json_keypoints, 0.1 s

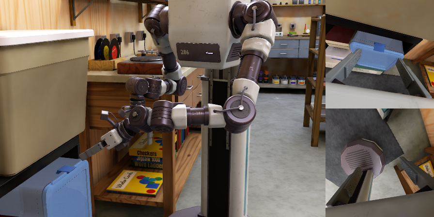R 170 -257 682, 0 0 -100, 0 -100 0, 104. L 493 -197 741, 27 -80 -54, -95 -32 0, 96. Camera 1311 697 1168, -79 -57 -23, -58 81 -2
{"right": {"points": [170.2, -256.7, 802.2, 169.9, -194.6, 682.3, 169.9, -318.6, 682.2]}, "left": {"points": [460.1, -101.2, 805.5, 438.0, -215.3, 740.4, 547.5, -178.1, 740.8]}}

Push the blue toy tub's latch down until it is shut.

{"right": {"points": [170.3, -256.9, 802.0, 169.9, -194.7, 682.1, 169.8, -318.7, 681.9]}, "left": {"points": [459.4, -98.9, 804.7, 433.2, -214.5, 740.0, 550.4, -175.0, 740.1]}}
